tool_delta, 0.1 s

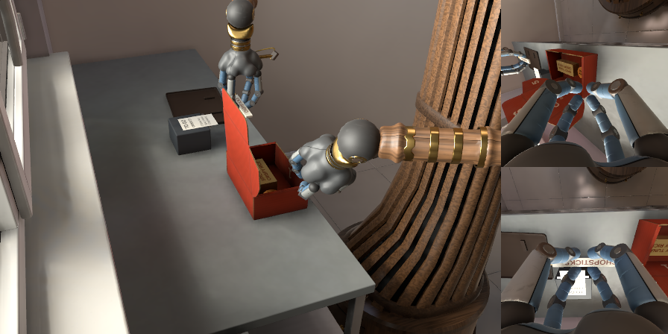R -30 744 1474, -1 100 0, -44 0 -90, 29, tips 0 -24 178, 23 -2 178, -2 24 178, -25 2 177. L 142 712 1013, -22 74 63, 84 47 -26, 18, tips 0 19 179, 19 0 179, 0 -19 179, -19 0 179. Base. Camera 1675, 0 56 83, 100 0 0

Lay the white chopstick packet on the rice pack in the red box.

R539535496500501499484t500506497i491508495m507491496r508493496 L500500500500500500501t500500500i500500500m500500500r500500500 B500500500
